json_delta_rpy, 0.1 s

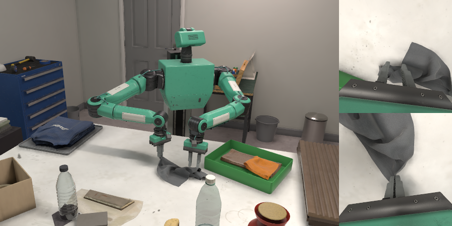R 490 -269 876, -1 0 -100, 42 -91 -1, 2. L 675 -141 901, 8 -7 -99, -60 -80 1, 29. Base. Camera 1968 -614 1687, -90 24 -35, 25 97 2

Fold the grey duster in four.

{"right": {"grip": 0.04}, "left": {"position": {"x": 0.2, "y": -3.4, "z": -1.1}}}
